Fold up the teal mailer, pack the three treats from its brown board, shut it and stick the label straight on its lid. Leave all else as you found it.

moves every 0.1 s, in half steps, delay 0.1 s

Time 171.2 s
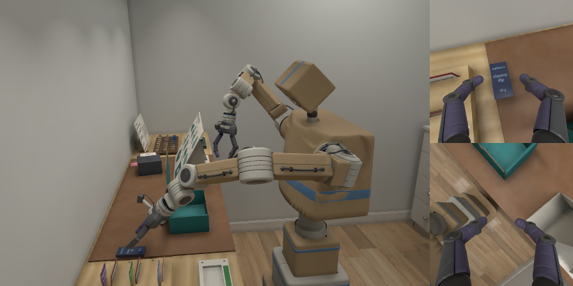C517 R507626602484597480423501564050t500466646i500533647e541550667 L431656495431572509513500599066t500541646i500459647e527584466

L490542501t500493499i500510499
L490540501t500497500i500505500
L496528502t500501500i500499500
L498522500
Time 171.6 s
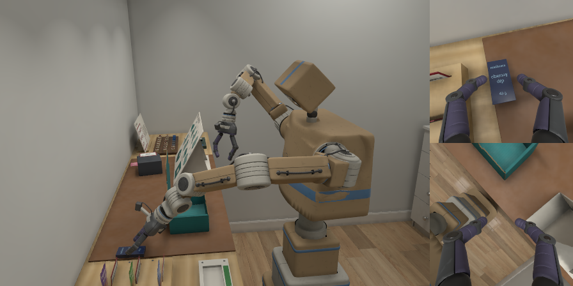C517 R507626602484597480423501564050t500466646i500533647e541550667 L429664496431572509513500599055t500537646i500465646e525590468

L498518500i500497500
L502510500
hold
hold
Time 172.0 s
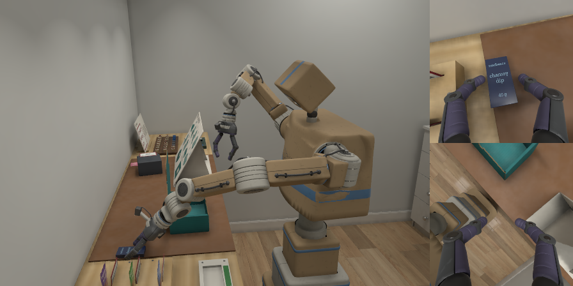C517 R507626602484597480423501564050t500466646i500533647e541550667 L428667496431572509513500599060t500539646i500462646e524593469

hold
hold
hold
L502496498
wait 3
Lt500495500i500505500
hold
Lt500495500i500505500
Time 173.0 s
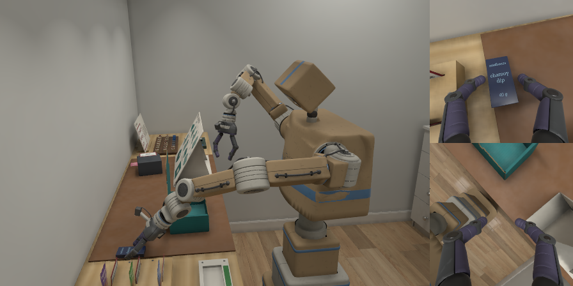C517 R507626602484597480423501564050t500466646i500533647e541550667 L428667496431572509513500599054t500536646i500465647e524593469

Lt500495500i500505500
Lt500495500i500505500
Lt500495500i500505500
Lt500495500i500505500
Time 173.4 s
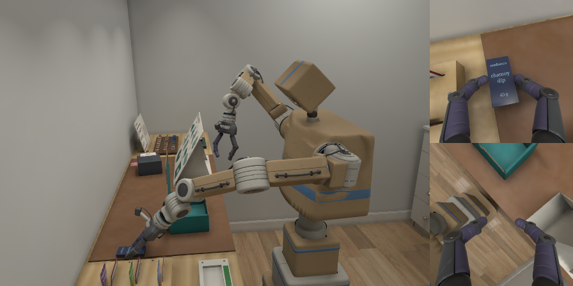C517 R507626602484597480423501564050t500466646i500533647e541550667 L428667496431572509513500599044t500530646i500470647e524593469

Lt500498500i500503500
Lt500495499i500509498
Lt500492498i500515496
Lt500491498i500515496
Lt500489497i500516496
hold
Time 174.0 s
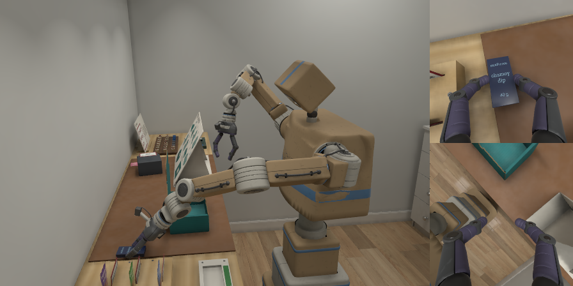C517 R507626602484597480423501564050t500466646i500533647e541550667 L428667496431572509513500599040t500529646i500472646e524593469

hold
L504484498
L508468497500502500500
L521450490500510498500e513474471
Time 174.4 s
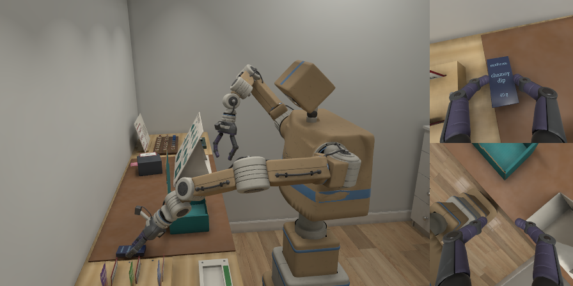C517 R507626602484597480423501564050t500466646i500533647e541550667 L429664495431572509513500599040t500528646i500472646e525591468

L536438481498518498500
L550426477498524496500
L559420476498526496500
L568420478498528496500
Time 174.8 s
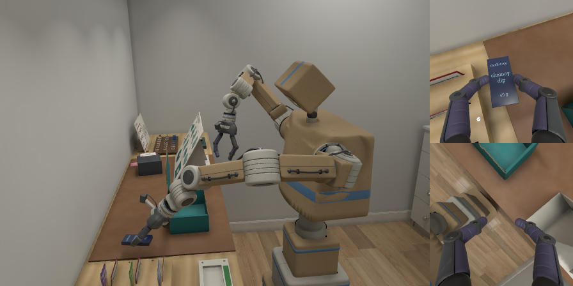C517 R507626602484597480423501564050t500466646i500533647e542550667 L437652492434573518527501596040t500528646i500472646e530583459

L574424485500530496500
L581432494500532496500
L586442504500530496500
L588454521500528498500
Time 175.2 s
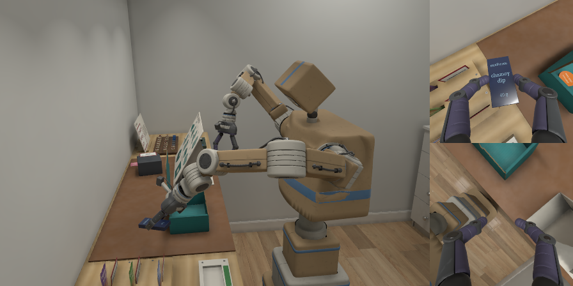C517 R507626602484597480423501564050t500466646i500533647e542550667 L455636490442575532549500587040t500528646i500472646e546571443

L591466537500530498500
L583486554502528500500
L571500571502524500500
L554512586502520500500
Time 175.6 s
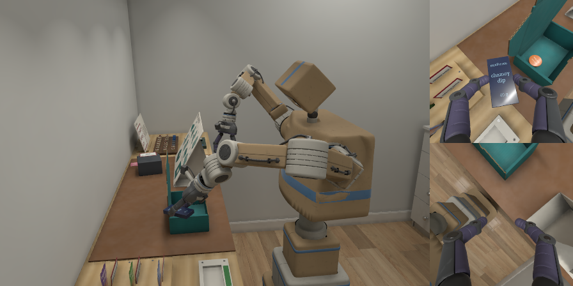C517 R507626602484597480423501564050t500466646i500533647e541550667 L472633501449574543565500576040t500528646i500472646e553570437

L539522594502518500500e469494527
L523526597502516500500
L510526599502514500500
L499526598502514500500
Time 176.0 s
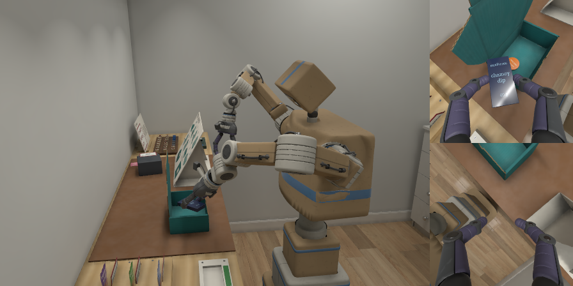C517 R507626602484597480423501564050t500466646i500533647e541550667 L478638522454574550573500568040t500528646i500472646e544569446

L491524596502512500500
L483522595502512502500
L477520592502512502500
L473518588502510502500
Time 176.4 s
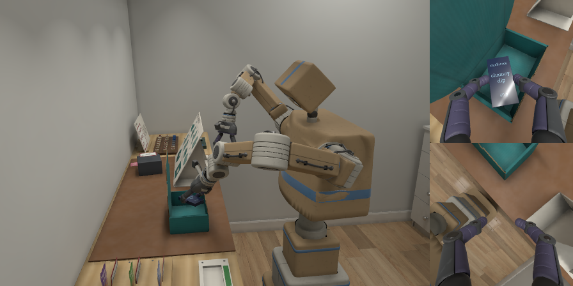C517 R507626602484597480423501564050t500466646i500533647e541550667 L475644540458573554579500562040t500528646i500472646e535572457

L472516580502508502500
L474512566502508502500
L479506550502506502500
L490500525
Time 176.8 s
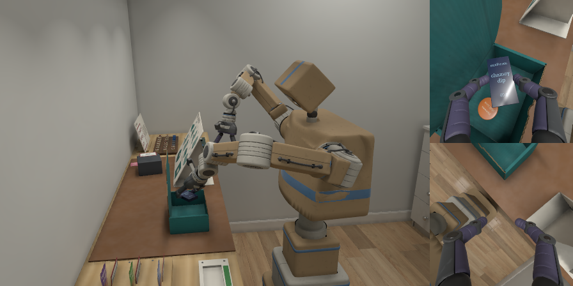C517 R507626603484597480423501564050t500466646i500533647e541550667 L469647557462573557583499556040t500528646i500472646e527576472

hold
hold
hold
hold
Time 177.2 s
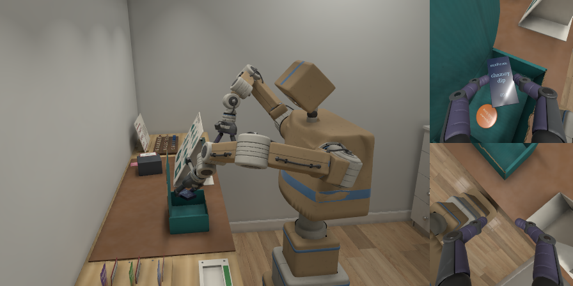C517 R507626602484597480423501564050t500466646i500533647e541550667 L468648559462572558583500556040t500528646i500472646e526577475

hold
L500498498
hold
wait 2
L502518496
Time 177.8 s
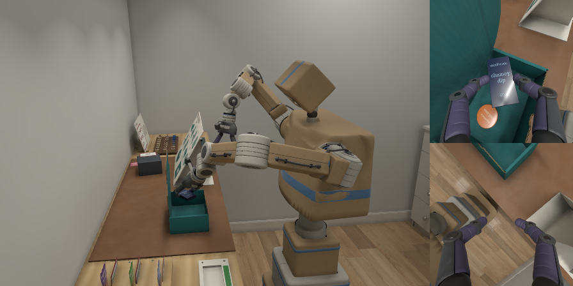C517 R507626602484597479423501564050t500466646i500533647e541550667 L468648559461572558583500556040t500528646i500472646e526578475

L502540496
L502550498
L502550498
L502548498500500502500
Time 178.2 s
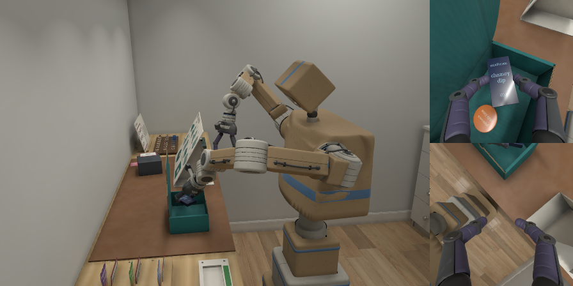C517 R507626602484597479423501564050t500466646i500533647e541550667 L468655559462572558583499556040t500528646i500472646e524582475

L504542498e493526509
L504534498
L502522498
L502510498
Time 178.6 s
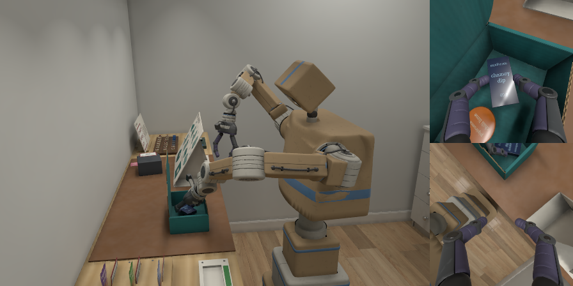C517 R507626602484597480423501564050t500466646i500533647e541550667 L468666559461572558583500556040t500528646i500472646e523589477

hold
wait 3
Rt500498500i500502500
Rt500488503i500512503
Rt500474503i500527503
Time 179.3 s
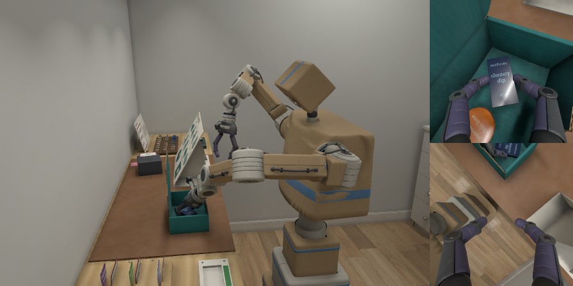C517 R507626602484597479423501564051t500466646i500533647e541550667 L468667559461572558583500556040t500528646i500472646e523589477

Rt500468500i500532500
Rt500475498i500528497
Rt500486497
Rt500492498i500508498
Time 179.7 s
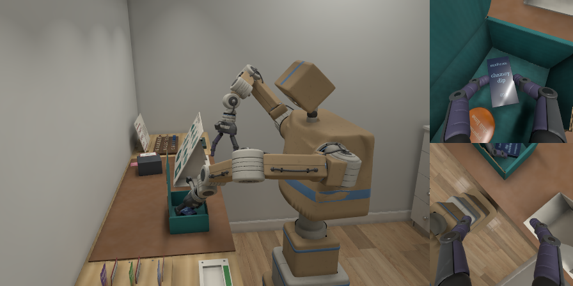C517 R507626602484597480423501564117t500432648i500566649e541550667 L468666559461572558583500556040t500528646i500472646e523589477

hold
Rt500499499
R485488492500510502500t500513500i500489500 Lt500495499i500508498
R451472483498526502500 L502494498t500501500i500501500
